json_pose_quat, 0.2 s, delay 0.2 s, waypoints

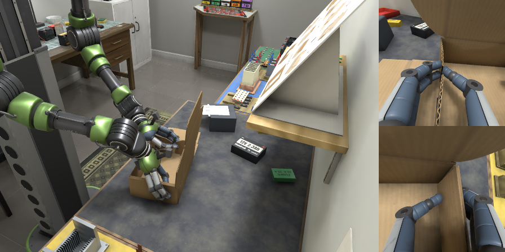R 537 -110 33, 60 -21 -77, 14 -92 36, 7, tips 0 -7 139, 12 20 145, -12 15 144. L 470 98 51, 90 13 -41, 15 -99 1, 0, tips 0 7 145, 12 -7 146, -12 -7 147. Base. Camera 814 -631 691, -30 77 -57, 92 39 3
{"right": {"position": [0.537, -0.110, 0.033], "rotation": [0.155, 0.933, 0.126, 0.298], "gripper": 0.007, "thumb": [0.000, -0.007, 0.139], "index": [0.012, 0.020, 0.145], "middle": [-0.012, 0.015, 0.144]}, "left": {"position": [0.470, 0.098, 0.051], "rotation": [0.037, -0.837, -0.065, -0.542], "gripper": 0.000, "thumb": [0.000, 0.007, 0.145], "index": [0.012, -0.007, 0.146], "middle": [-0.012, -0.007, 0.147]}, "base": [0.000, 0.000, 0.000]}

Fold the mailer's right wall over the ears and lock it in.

{"right": {"position": [0.536, -0.113, 0.028], "rotation": [0.158, 0.934, 0.128, 0.293], "gripper": 0.000, "thumb": [0.000, 0.000, 0.137], "index": [0.012, -0.001, 0.139], "middle": [-0.012, 0.000, 0.140]}, "left": {"position": [0.472, 0.104, 0.044], "rotation": [0.045, -0.834, -0.069, -0.545], "thumb": [0.000, -0.015, 0.132], "index": [0.012, 0.010, 0.138], "middle": [-0.012, 0.013, 0.137]}, "base": [0.000, 0.000, -0.001]}
